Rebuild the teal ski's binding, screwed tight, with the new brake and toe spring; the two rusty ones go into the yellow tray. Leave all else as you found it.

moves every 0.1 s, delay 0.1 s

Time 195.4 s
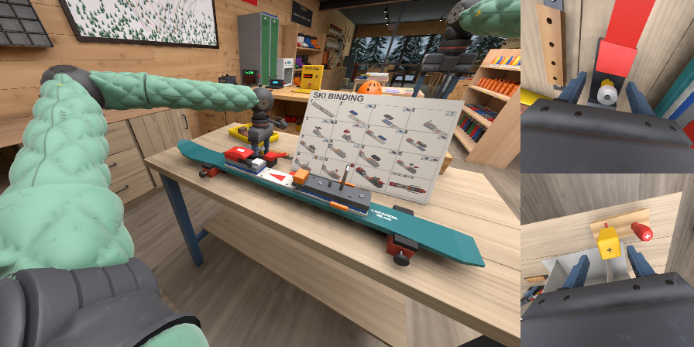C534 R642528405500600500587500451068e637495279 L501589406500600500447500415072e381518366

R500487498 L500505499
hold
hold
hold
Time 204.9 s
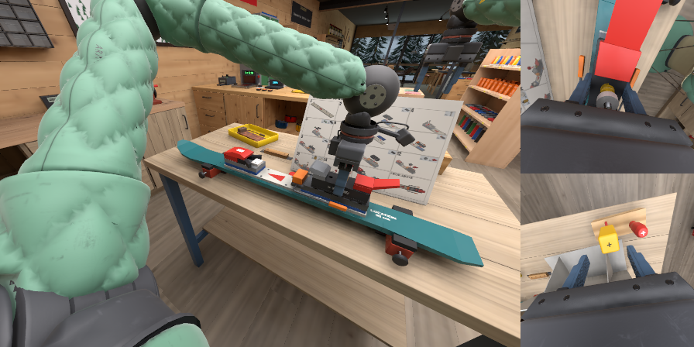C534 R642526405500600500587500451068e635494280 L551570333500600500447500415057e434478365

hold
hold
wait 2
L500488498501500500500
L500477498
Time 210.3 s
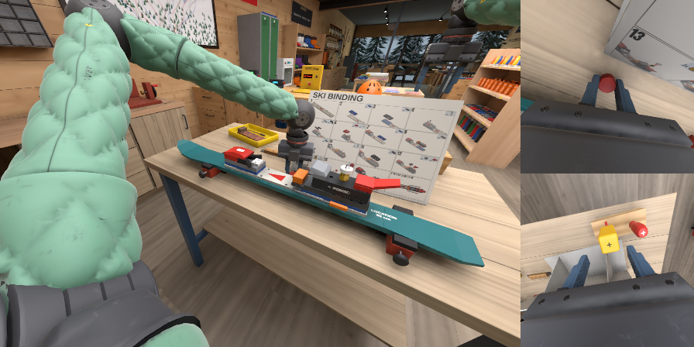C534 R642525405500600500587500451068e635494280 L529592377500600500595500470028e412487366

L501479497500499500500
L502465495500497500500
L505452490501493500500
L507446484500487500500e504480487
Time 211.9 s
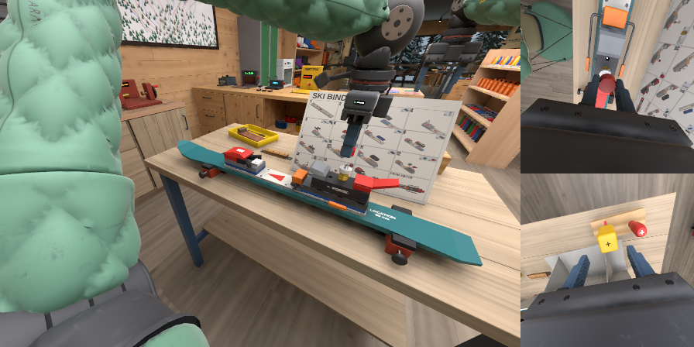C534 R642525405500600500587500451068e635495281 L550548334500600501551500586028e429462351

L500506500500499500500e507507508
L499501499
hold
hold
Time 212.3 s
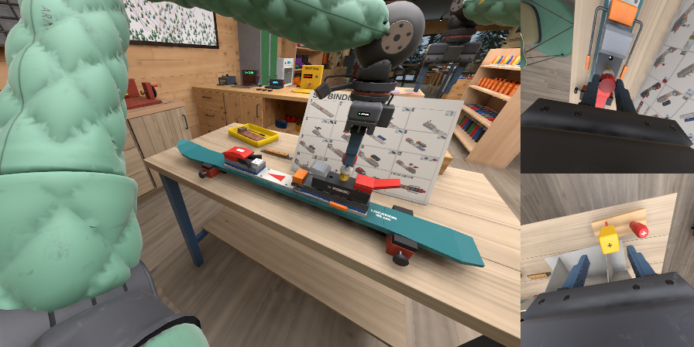C534 R642525405500600500587500451068e635494280 L550550333500600500549500587028e430463352

L500501498
L501504499
L501504499
L500503498500504500500
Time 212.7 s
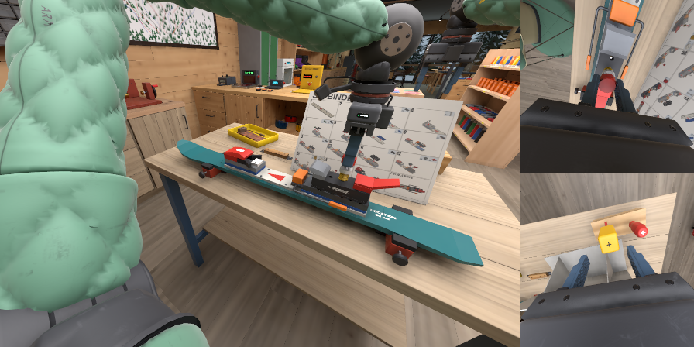C534 R642525405500600500587500451068e635495280 L551552333500600500550500587028e430463352

L500502498500523500500e505518519
L500502499500544500500
L500502499500554500500e505534531
L500502499500556500500
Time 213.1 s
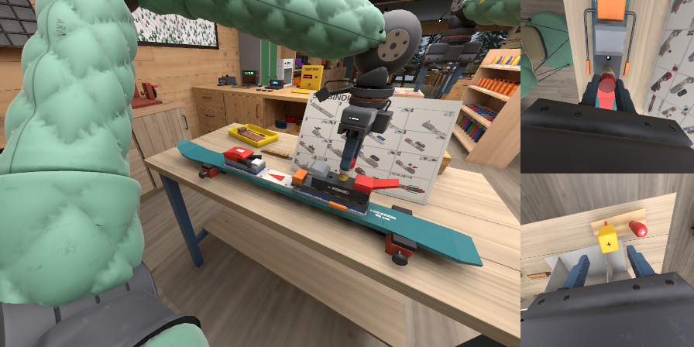C534 R642526405500600500587500451068e635495280 L551553333500600500581499558028e430472360

L500501498500556501500e506533527
L499500498500555501500
L499500498500555500500e507531523
L500500498500555500500e508531522
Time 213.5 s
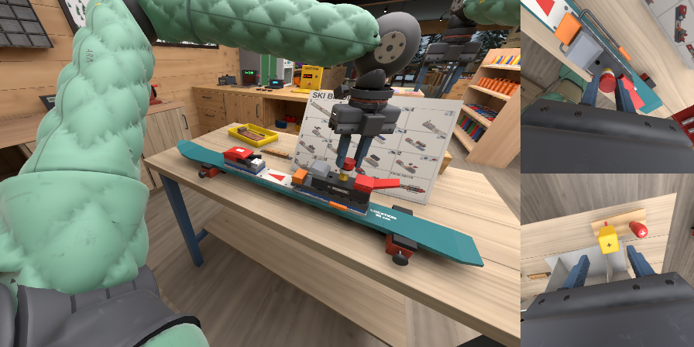C534 R642525405500600500587500451068e635494280 L550554333500600500598500480028e430483369

L499500498500556501500e509530521
L500500498500555501500e509529519
L500500498500556500500
L500500498500555500500e508527515
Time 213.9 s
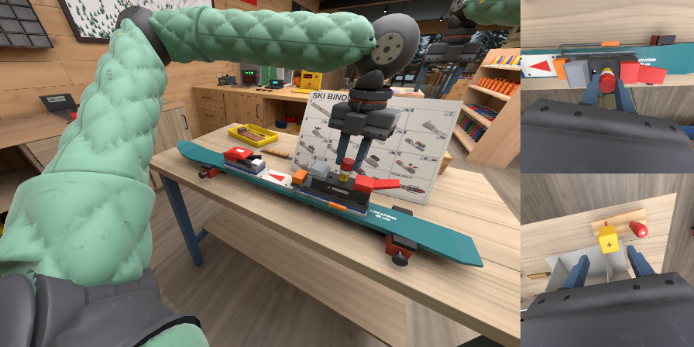C534 R642526405500600500587500451068e635494280 L550554333500600500552500415028e432494375

L499500498500556501500e509529516
L500500498500555500500e509528515
L500500498500556500500e509527514
L500500498501555500500e509526513
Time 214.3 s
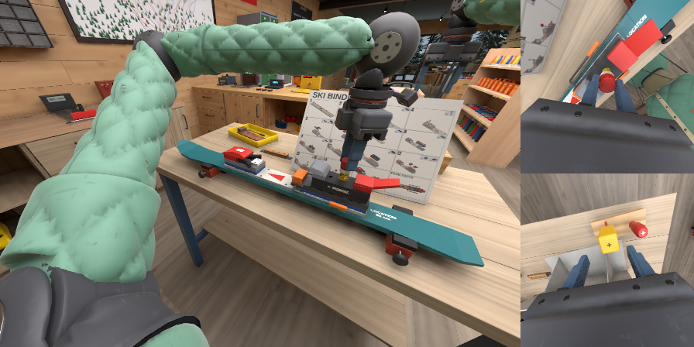C534 R642525405500600500587500451068e635494279 L550554333500600500472500404028e435504381

L500500498500553500500e505516508
L500500498500551500500e503506503
L500500498501551500500
L499500498500551500500e502504502
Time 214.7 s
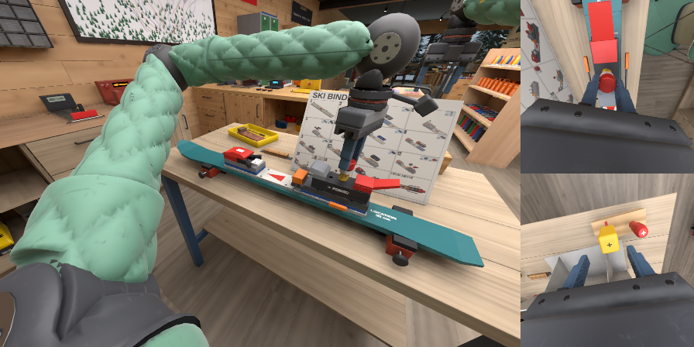C534 R642525405500600500587500451068e635494279 L551554333500600500412500452028e436507382

L499500498500550500500
L499500498500549500500e503507503
L500500498500551500500e502504502
L500500498500550500500
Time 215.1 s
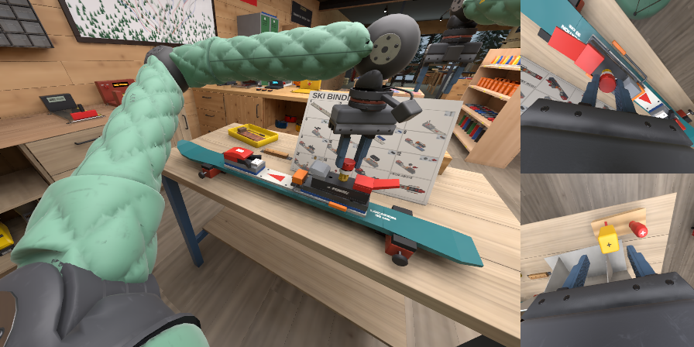C534 R642526405500600500587500451068e635494280 L550554333500600500403500523028e436507382

L499500498500551500500e501500500
L499500498500551500500
L499500498500550500500e501504502
L499500498500551500500e501504502
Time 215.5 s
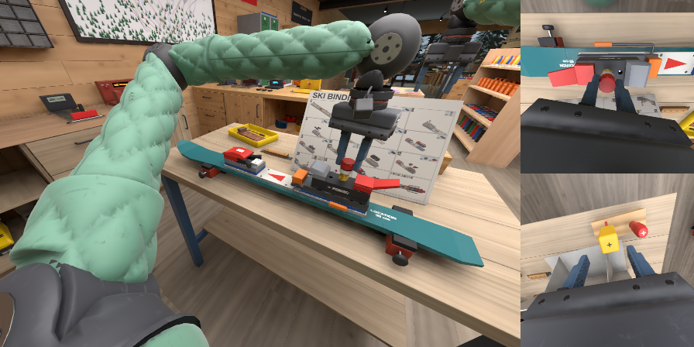C534 R642526405500600500587500451068e635494280 L550554333500600500445500583028e436506382

L499500498500549500500
L499500498500534500500
L499500498500513500500
hold
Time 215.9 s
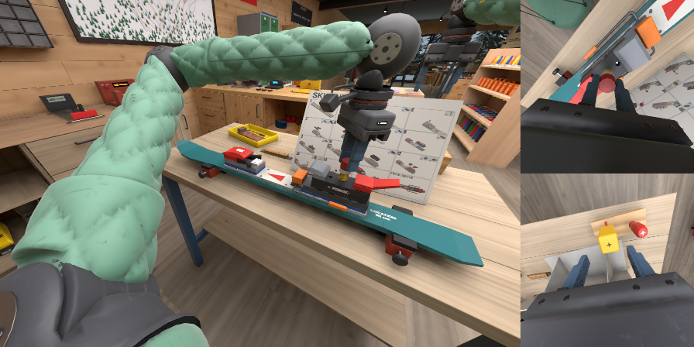C534 R642526405500600500587500451068e635494280 L550554333500600500499500600028e436507382

hold
L500499499500500500500
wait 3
L500499499500500500500
hold
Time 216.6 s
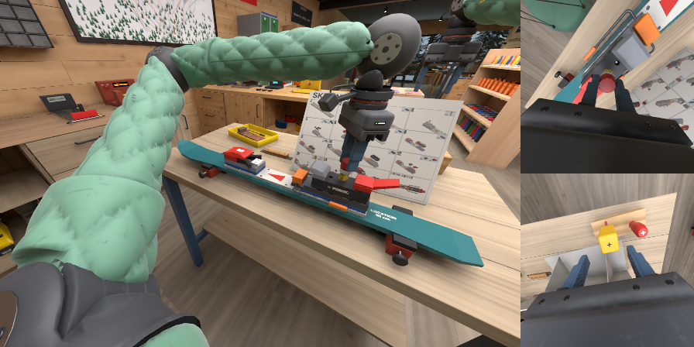C534 R642525405500600500587500451068e635494280 L551554333500600500501500600028e436508383

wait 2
L500499499500500500511
Le501500500
L499500498500499500500e499496498
Le499498499
L500498498500498500500
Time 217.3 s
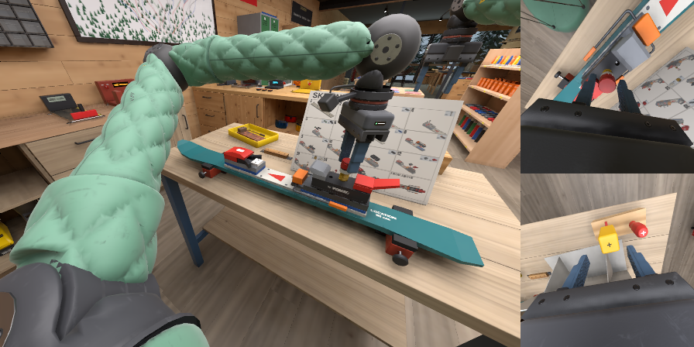C534 R642525405500600500587500451068e635494280 L550554333500600500500500600039e435505381

L501498498500486500500e499490496
L501499498500472500500
L500498498500464500500
L500498498500456500500e498486493
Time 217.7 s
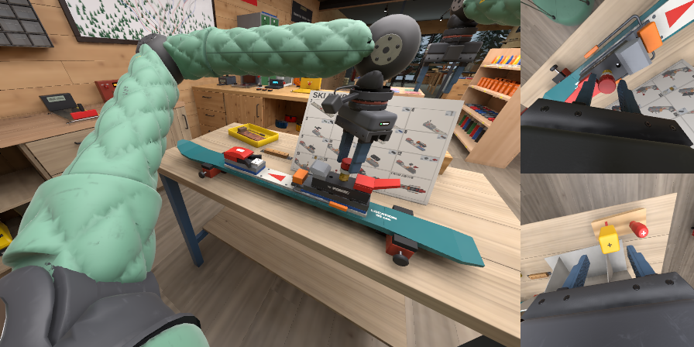C534 R642525405500600500587500451068e635494280 L550554333500600500473500596039e434498378

L500498499500449500500
L500499499500446500500e499483491
L501498499501444500500
L501498499501445500500e501481489
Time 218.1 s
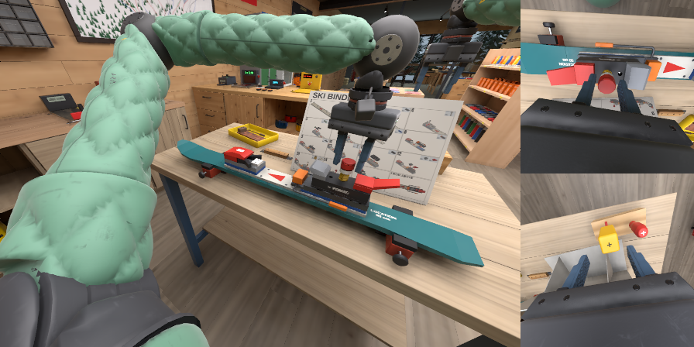C534 R642526405500600500587500451068e635494280 L550554333500600499414500551039e432489373

L500498498500446500500
L500498498500447500500e502489493
L500498499500450500500e503491494
L501499499500449500500
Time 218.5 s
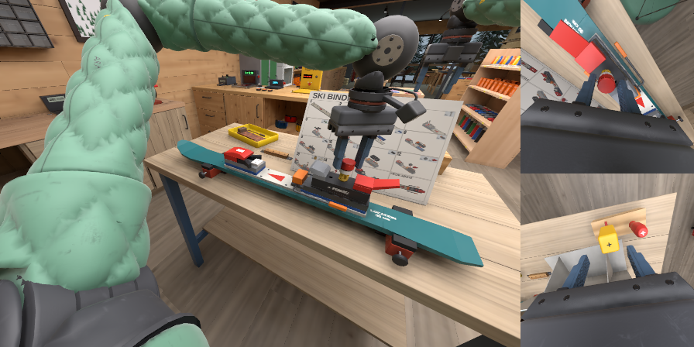C534 R642526405500600500587500451068e635495280 L550554333500600500403500475039e431482368

L500498498500447500500e503480485
L500498498500446500500
L500499498500446500500e505478482
L501498499500445501500
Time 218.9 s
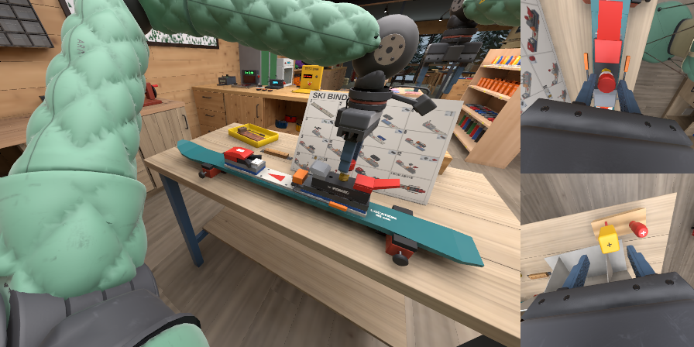C534 R642525405500600500587500451068e635494280 L550554333500600500450500414039e430471359

L500498499500445501500e507481484
L500498499501444500500e506491493
L500499499501445500500e505501502
L500499499500444500500e505503504
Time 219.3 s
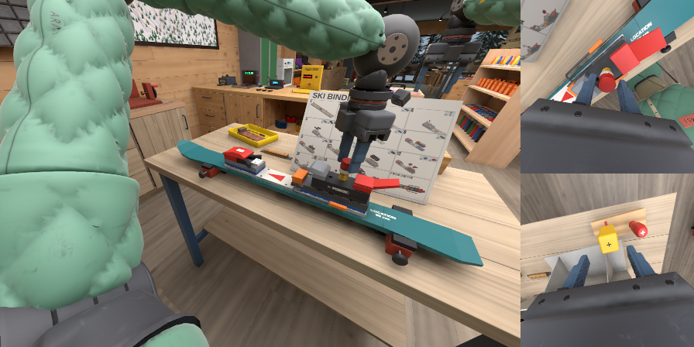C534 R642525405500600500587500451068e635495280 L550554333500600500528500404039e431465354

L500499499500444500500e505504505
L500498498500444500500e505503505
L500498498500446500500e505504505
L500498498500445500500e505504504
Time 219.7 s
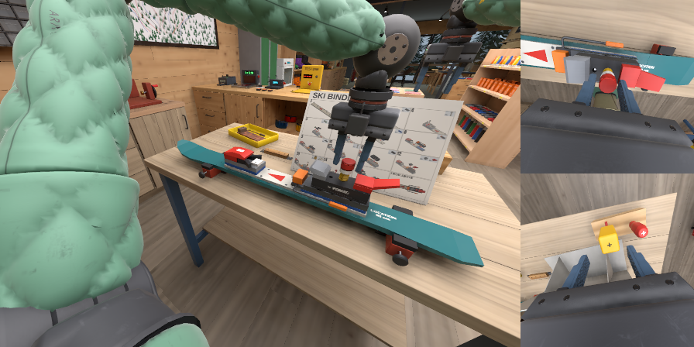C534 R642526405500600500587500451068e635495280 L550554333500600500590500456039e431465353

L500499499500445500500e505504504
L501499499500445500500e505504505
L501499499500445500481e505504505
L500499498500444500500e505503505
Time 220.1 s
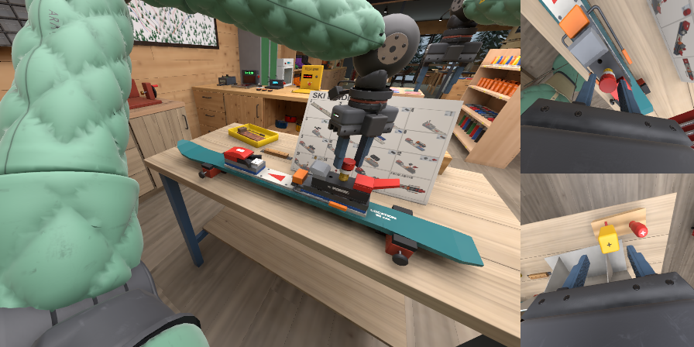C534 R642525405500600500587500451068e635494280 L551554333500600500593500536039e431464353

L500498498501445500500e505503504
L500498498501460500500e505504504
L500499498500481500500
R500498498 L500499498500509500500
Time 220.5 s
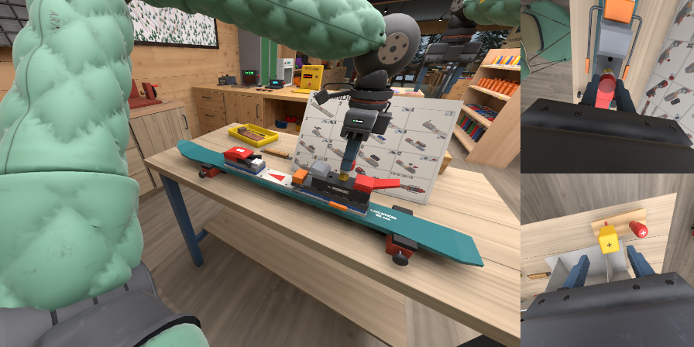C534 R642525405500600500587500451068e635494280 L551554333500600500551500586028e430464353

L500499498500536500500e504522523
L500499498500552500500e504532530
L500499498500556500500
L500499498500556500500e505532526
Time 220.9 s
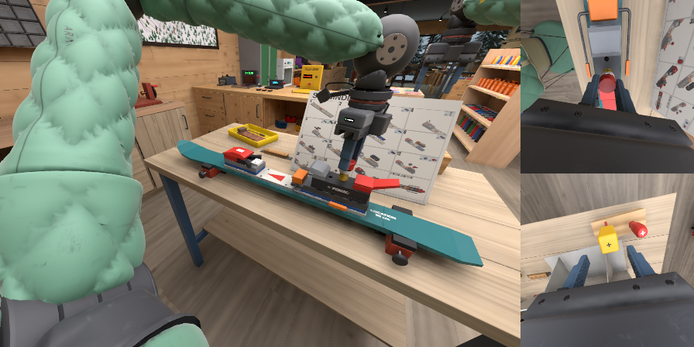C534 R642526405500600500587500451068e635494280 L550554333500600500588500548028e430474361

L500499498500556500500
L500499498500556500500e506532524
L500499498500556500500
L500499498499555500500e506530521
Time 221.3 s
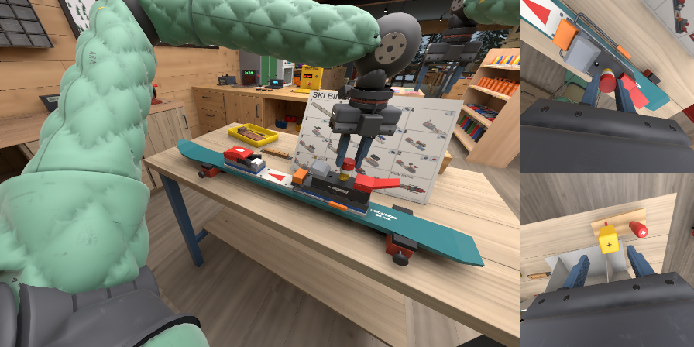C534 R642525405500600500587500451068e635494280 L550554333500600500595500468028e431485370

L499499498500555500500e507530520
L499499498500556500500e507530519
L499499498499555500500e508529517
L499499498500555500500e508528516
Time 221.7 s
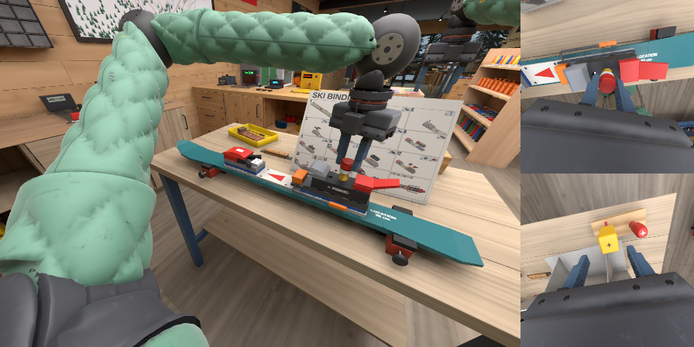C534 R642526405500600500587500451068e635494280 L550554333500600500541500409028e433495376

L499499498500556500500e509527514
L499499498500556500500e509527513
L499499498500556501500e509527513
L499499498500555501500
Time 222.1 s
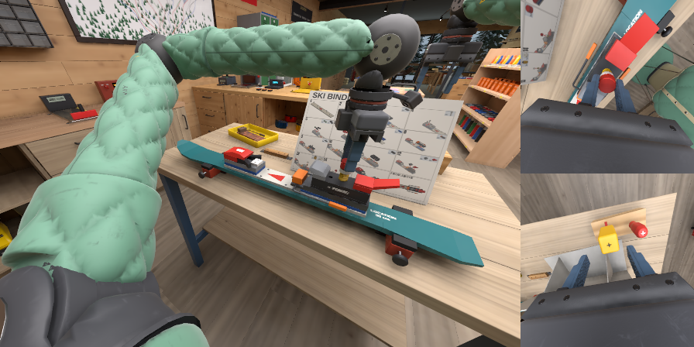C534 R642526405500600500587500451068e635494279 L550554333500600500462500408028e435505381

L499499498500553500500e504509504
L499499498500551500500
L499499498500550501500e503506503
L499499498500551500500e503505502
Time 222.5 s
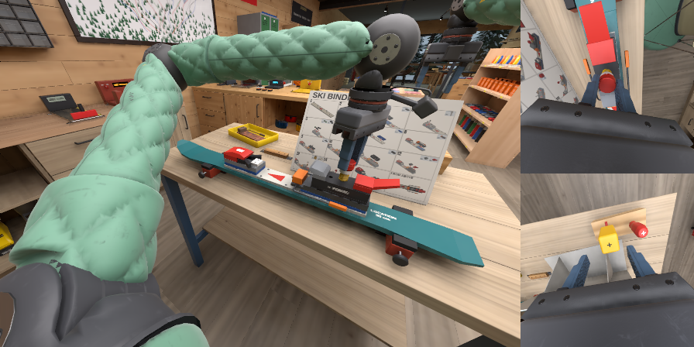C534 R642525405500600500587500451068e635494279 L550554333500600500408500461028e435507382

L499499498500550500500
L499499498500550501500e503502502
L499499498500550500500
L500499498500550500500e502501500
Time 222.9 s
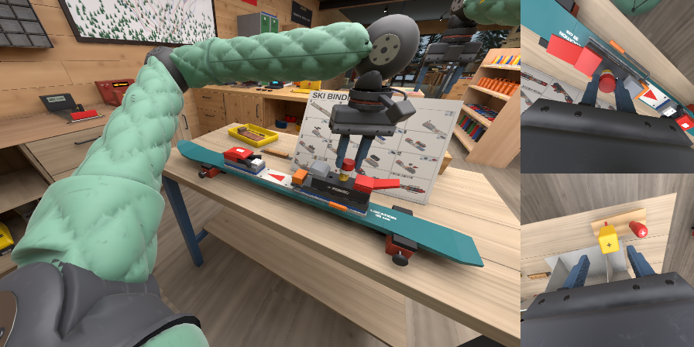C534 R642526405500600500587500451068e635494279 L550554333500600500406500534028e435507382

L499499498500551500500
L500499498500550500500
L499499498500551500500e503502501
L500499498500550500500
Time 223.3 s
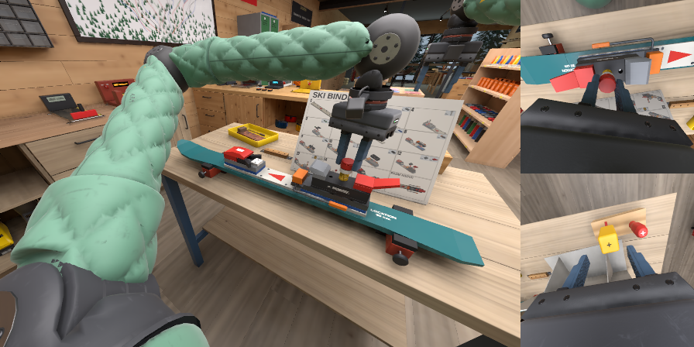C534 R642525405500600500587500451068e635494280 L550554333500600500455500589028e435507382

L500499498500540500500
L500499498500521500500
hold
hold
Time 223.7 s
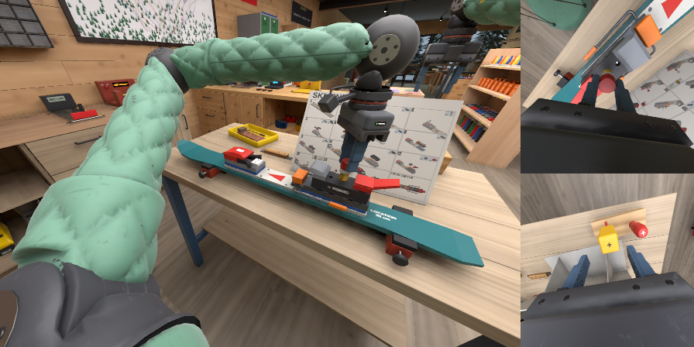C534 R642526405500600500587500451068e635494280 L551554333500600500500500600028e436508383

L500499498500500500511
hold
Le501498499
hold
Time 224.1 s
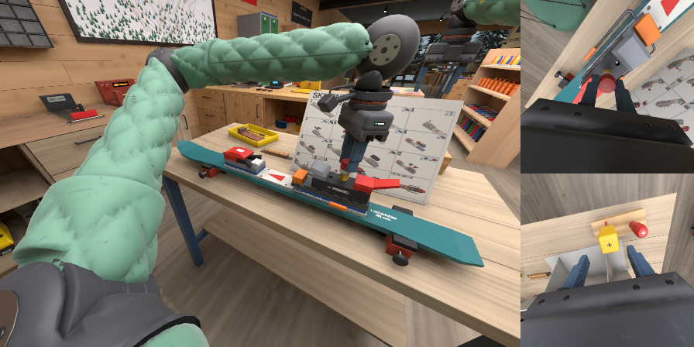C534 R642526405500600500587500451068e635494280 L550554333500600500500500600039e436507382

L500498498500498500500
L500498499500486500500e499489495
L500498499500472500500
L500498498501463500500e498485493
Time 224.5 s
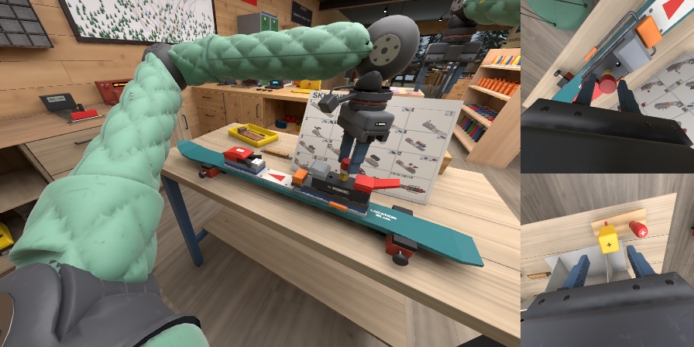C534 R642526405500600500587500451068e635494279 L550554333500600500486500599039e434501379

L500499498500456500500
L501498499500450500500e499484492
L501498499500445500500
L500499498500445500500e500483490
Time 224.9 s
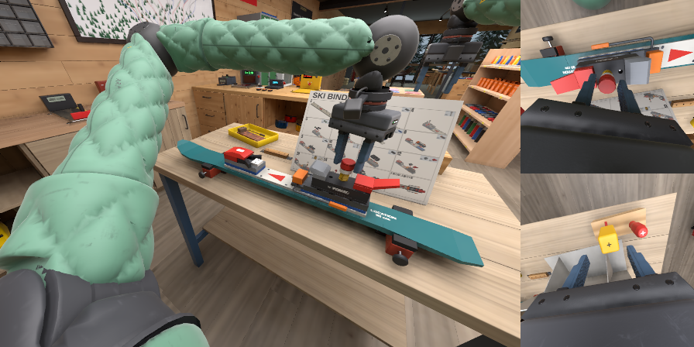C534 R642526405500600500587500451068e635494280 L550554333500600500426500567039e432493375

L500498498500445500500
L500498499500446500500e501481488
L501498499500448501500e503485491
L500499499500449501500e504491494
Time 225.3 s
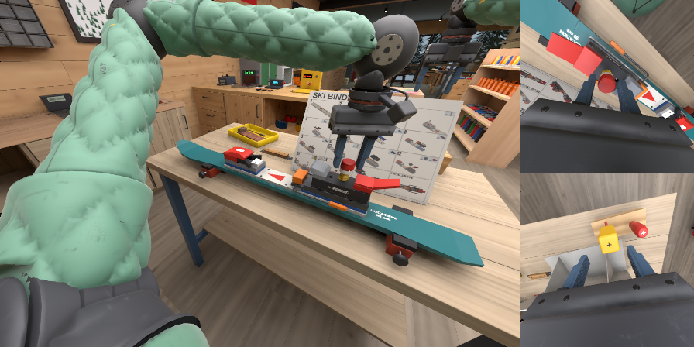C534 R642526405500600500587500451068e635494280 L550554333500600499400500494039e431484369

L501499499501449500500
L500498498501448500500e503482487
L500498497500446500500
L500499498500446500500
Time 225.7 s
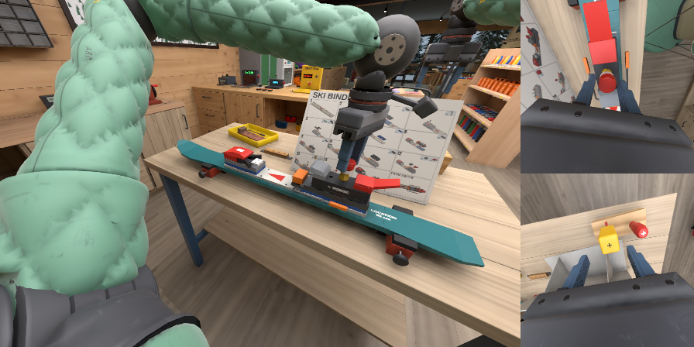C534 R642525405500600500587500451068e635494280 L550554333500600500433500425039e430475362

L500498499500445500500e505476481
L500498499500445500500e506478482
L501498499500444500500e507486489
L501498498500445500500e506497499
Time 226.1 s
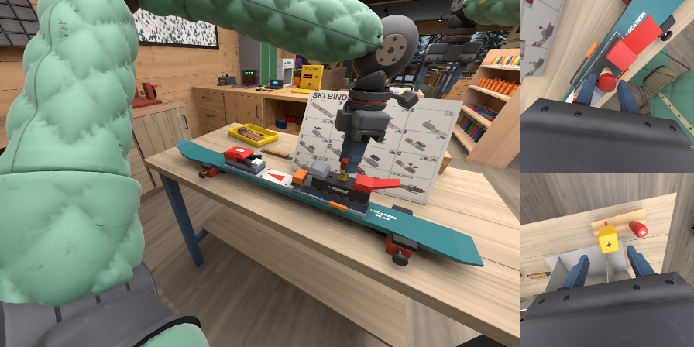C534 R642526405500600500587500451068e635495280 L550554333500600500508500400039e431465354

L500499499500444500500e505503504
L499499499500445500500e505504504
L500499499500444500500e505504505
L500498499500444500500e506504505
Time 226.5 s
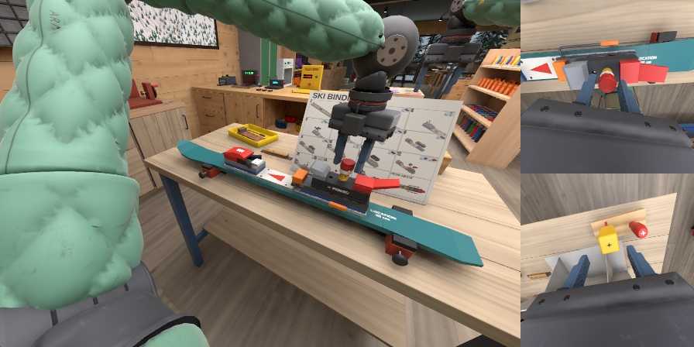C534 R642526405500600500587500451068e635495280 L550554333500600500579500439039e431464353

L500499498500446500500e506504505
L500499498500445500500e505504504
L500499499500444500500e506504504
L500498499500445500481e506504504
